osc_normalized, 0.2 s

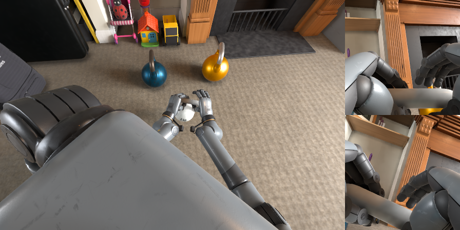R 508 215 272, 37 74 -56, 58 28 76, 49, tips 17 14 123, 27 80 125, 6 80 124, -16 80 121. L 474 248 274, 85 -13 -52, -51 -50 -70, 3, tips 11 -31 122, 24 -55 124, 6 -46 121, -13 -49 121. Camera 101 41 902, 36 29 -89, 63 -77 0

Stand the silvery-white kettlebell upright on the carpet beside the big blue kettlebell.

[-0.003, -0.003, 0.005, 0.000, 0.000, 0.000, -0.03, 0.000, 0.000, 0.000, 0.000, 0.000, 0.000, 0.000, 0.000, 0.000, 0.000, 0.000, 0.000, 0.008, 0.000, 0.008, 0.000, 0.000, 0.000, 1.00, 0.000, 0.000, 0.000, 0.000, 0.000, 0.000, 0.000, 0.000, 0.000, 0.000, 0.000, 0.000]
